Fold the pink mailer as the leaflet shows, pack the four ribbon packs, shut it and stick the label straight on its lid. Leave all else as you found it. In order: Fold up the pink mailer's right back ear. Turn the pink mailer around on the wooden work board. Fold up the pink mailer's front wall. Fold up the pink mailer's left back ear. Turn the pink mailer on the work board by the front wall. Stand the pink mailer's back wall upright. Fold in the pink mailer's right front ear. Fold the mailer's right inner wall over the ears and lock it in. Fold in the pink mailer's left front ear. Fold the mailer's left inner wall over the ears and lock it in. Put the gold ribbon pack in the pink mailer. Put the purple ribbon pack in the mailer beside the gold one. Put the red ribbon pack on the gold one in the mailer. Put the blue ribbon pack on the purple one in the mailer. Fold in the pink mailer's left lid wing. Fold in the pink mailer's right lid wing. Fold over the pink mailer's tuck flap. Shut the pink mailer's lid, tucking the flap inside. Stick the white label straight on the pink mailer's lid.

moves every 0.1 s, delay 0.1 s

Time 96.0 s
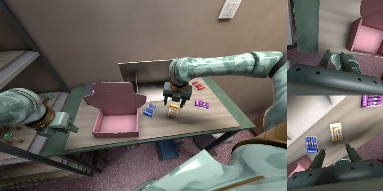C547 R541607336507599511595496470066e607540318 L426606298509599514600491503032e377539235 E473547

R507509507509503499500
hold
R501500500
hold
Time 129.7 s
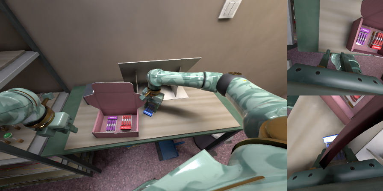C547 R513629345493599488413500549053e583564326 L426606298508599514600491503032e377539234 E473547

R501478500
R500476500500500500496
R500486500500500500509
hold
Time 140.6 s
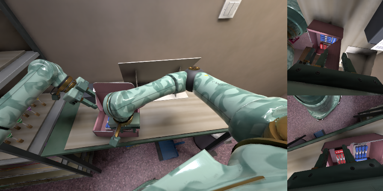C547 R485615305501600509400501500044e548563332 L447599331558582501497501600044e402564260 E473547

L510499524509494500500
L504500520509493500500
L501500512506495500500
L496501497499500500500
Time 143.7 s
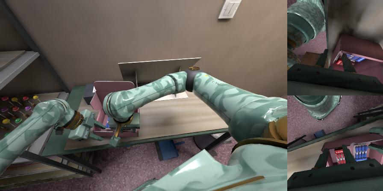C547 R484615305500600509400501500044e548563332 L454619301551586502497500600044e393580237 E473547

R500510499 L497472505499504501500
L480472506500503503500
L462479507500501505500e488481500
L460481518500501507500
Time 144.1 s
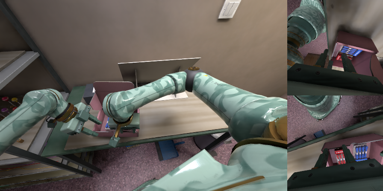C547 R484615305500600509400500500044e548563332 L451611302549587500500500600044e390574240 E473547

L469482531500501508500
L479482542500500509500
L486483547500500509500
L495486550500500504500
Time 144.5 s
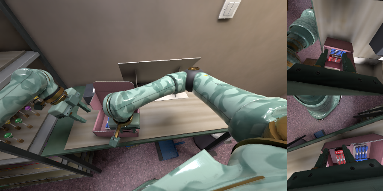C547 R484615305501600509400501500044e548563332 L436602317537593499501500600044e390564248 E473547

L504491548500500498500
L515497531500500489500e526502522
L523500513500499483500
R500510500 L525503504500499484500
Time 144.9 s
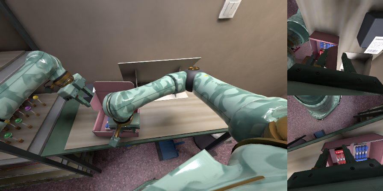C547 R484615305500600509400500500044e548563332 L438598332542591498501501600044e402558262 E473547

L526502504501500488500
L525502506
L523502507500500498500
L515501505
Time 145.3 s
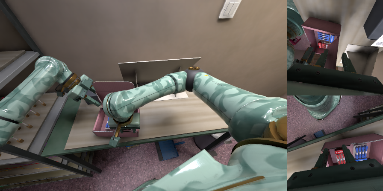C547 R484615305501600509400501500044e548563332 L450599334557582499501500600044e406563264 E473547

hold
hold
hold
L500501502500499499460
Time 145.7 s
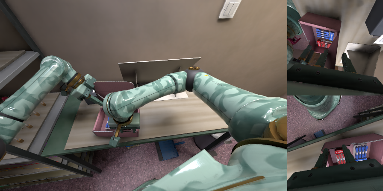C547 R484615305501600509400501500044e548563332 L453599335557582499501501600044e408563265 E473547

L501501502500499499460
L501501501500500500470
hold
hold
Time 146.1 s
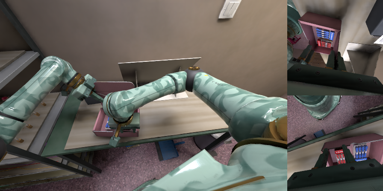C547 R484615305501600509400501500044e548563332 L453599335558582499501501600007e409563265 E473547

hold
hold
L500501502501499500537
hold
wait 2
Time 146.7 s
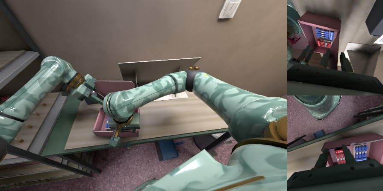C547 R484615305501600509400501500044e548563332 L453599335558582499501500600044e409563265 E473547

L495501499
L488501497
L475501496500500506500
L462501497500500516500
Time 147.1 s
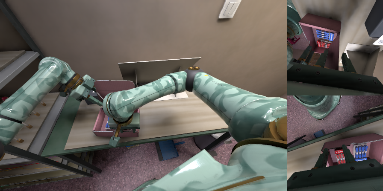C547 R484615305500600509400501500044e548563332 L450599334558582500501500600044e407563264 E473547

L464503488500500517500
L483508469
L498512455499500501500e470519464
L503512450499500498500e473521460
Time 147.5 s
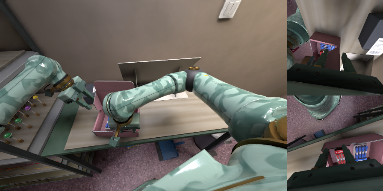C547 R484615305500600509400500500044e548563332 L439600330542591500501500600044e398561258 E473547

L508513453499500497500
L514515456499500496500
L525517467499500495500
L538518483499501494500
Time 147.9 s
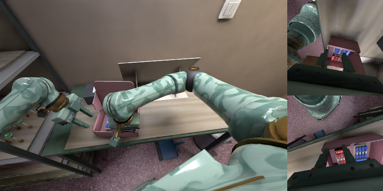C547 R484615305500600509400501500044e548563332 L442607307545590500500500600044e389570242 E473547

L536522494499501495500
L519527499
L504523500e509517495
L500512501e505510496
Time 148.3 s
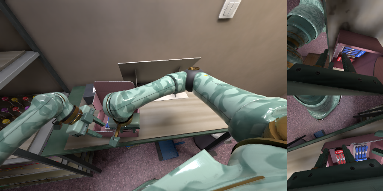C547 R484615305500600509400501500044e548563332 L455616302550587499501501600044e392577240 E473547

L500504501
hold
hold
hold
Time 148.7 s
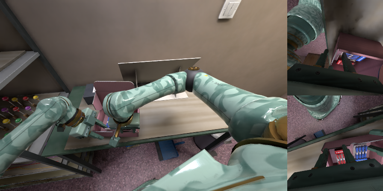C547 R484615305501600509400501500044e548563332 L455619302550587499501501600044e394580240 E473547

R501497499500501500500e500500500 L500500500500500500460
R503484500500500500500e501491503 L500500500500500500460
R514479506501483503500 L500500500500500500470
R527482511503464506500
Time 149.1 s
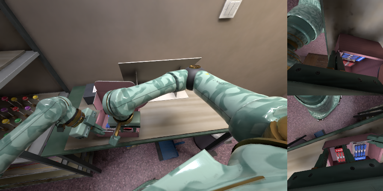C547 R486611305500600509400500497045e549561332 L455619302550587499501501600003e394580239 E473547

R534486514504454508500
R534487515504452508500
R533488516504452507500
R533488520505453507500
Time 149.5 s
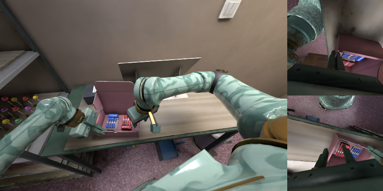C547 R499605311483598508424492436045e572564330 L455619302550587499501501600003e394580239 E473547

R528487531506457506500 L500502499
R521487542508461504500 L500505499
R514487550509465503500
R510488553511471503500e511499494
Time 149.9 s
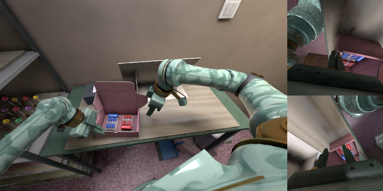C547 R510599326473596503475496403045e594562322 L455619302550587499501500600003e394580239 E473547

R505491552516486501500
R499493546521499499500
R486495528515503499500
R475498509
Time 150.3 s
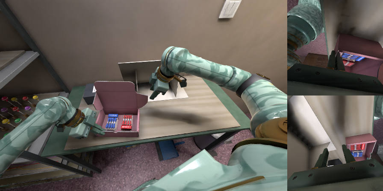C547 R512595346471594520492519402045e596562321 L455619302550587499501500600003e394580239 E473547

R479501488495499501500
R489502472488496502500 L500505499
R494504467487495504500
R491504470489496507500
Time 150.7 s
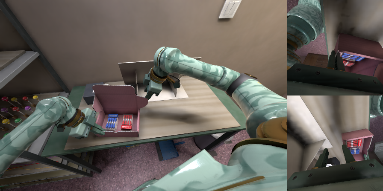C547 R505595340469594511494510401044e590564324 L455619302550587499501500600003e394580239 E473547

R483504481494497513500
R476502494498499518500
R474502502500500517500
R474501505500500513500
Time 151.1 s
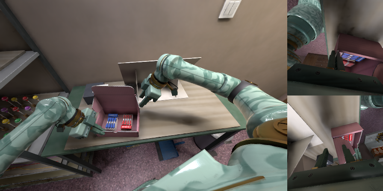C547 R499597334453588503497502400045e592569320 L455619302550587499501500600003e394580239 E473547

R474501506500500507500
R476501507
R485501505
hold
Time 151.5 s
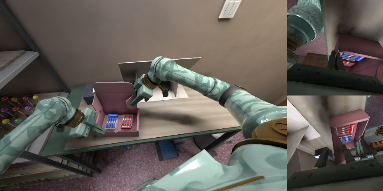C547 R487598336443582502498501400045e586574320 L455619302550586500500500600003e394580239 E473547

hold
hold
R499500501501501500460
R498500501501501500460
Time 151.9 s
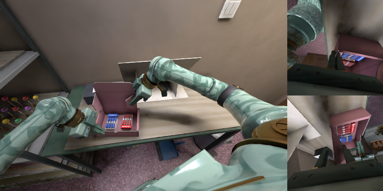C547 R487598336443582503497502400043e585575321 L455619302550587500500500600003e394580239 E473547

R499501501500500500472
hold
hold
hold
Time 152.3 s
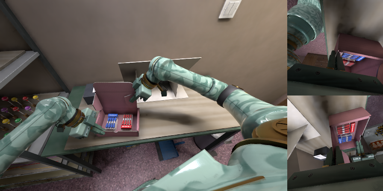C547 R487598336443582502498501400007e585575321 L455619302550587500500500600003e394580239 E473547

hold
R500500502501502500500
hold
hold
R500500502501502500537
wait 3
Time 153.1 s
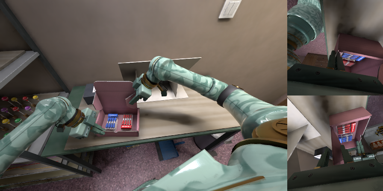C547 R487598337443582503498502400044e585575321 L455619302550587500500500600003e394580239 E473547

hold
hold
R503501499
R511502496
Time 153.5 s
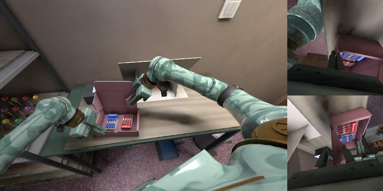C547 R487598337443582503497502400044e585575321 L455619302550587500500500600003e394580239 E473547

R523502495500500494500
R536501495499500485500
R534500497499500483500
R520500498500500489500
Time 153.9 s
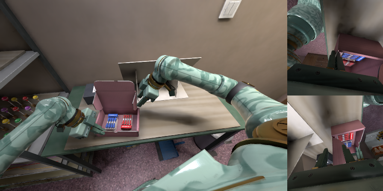C547 R496598335451587503497502400044e591570320 L455619302550587500500500600003e394580239 E473547

hold
R501500500
hold
hold
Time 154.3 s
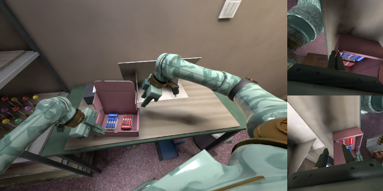C547 R501598334460591503497502400044e592567321 L455619302550587500500500600003e394580239 E473547

R499486501500499501460 L500505499500500500540
R498473503500499502460 L500502499500500500540
R498467504500499502476 L499488498499500499540
R498467504 L494470499499500498540
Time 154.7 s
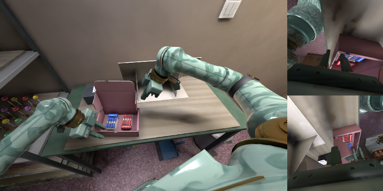C547 R501593335458591503497502400000e592564322 L455620302550587500500500600032e394580239 E473547

R497468503500500498500 L474475503500500496540
R494470502500500495500 L456489512500500493519
R490473501500500488500 L465499532500500494500
R488475501499500481500 L488502547e523497535
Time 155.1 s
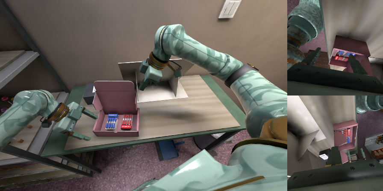C547 R499577337462593503498502400000e587556328 L442611306556583500500501600090e389575238 E473547

R488476501499500477500 L505505535e523500530
R486476500500500476500 L510508513
R480481498501500480500 L506508501
R474488499501500485500 L503508499
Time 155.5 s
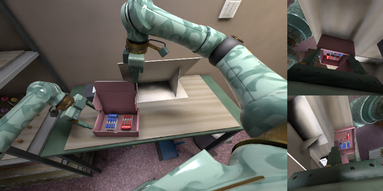C547 R494569337490600501498501400000e566537335 L443613317557582499500501600090e396574247 E473547

R472496500500500491500 L502511500500500500500
R474500500500500495500 L501514500
R482502500 L500515500
R492502502
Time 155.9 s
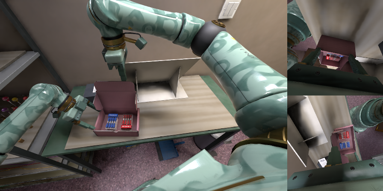C547 R481566337507600501498502400000e548528336 L443615318558581500500500600089e397576248 E473547

hold
hold
hold
hold
hold
